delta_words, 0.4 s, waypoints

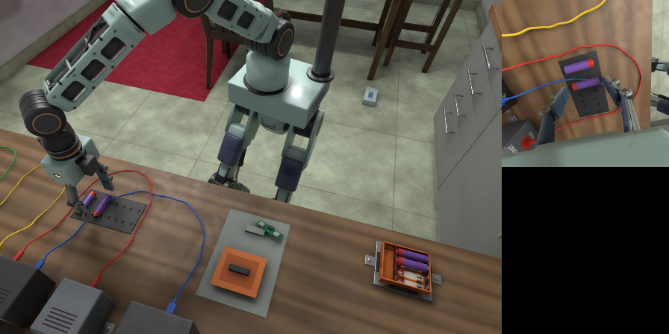R -379 685 450, 0 100 -1, 29 1 96, 81. Base. Camera 1582, 0 78 63, 100 -1 0

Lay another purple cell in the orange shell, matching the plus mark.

R right 1 down 11 B500500500
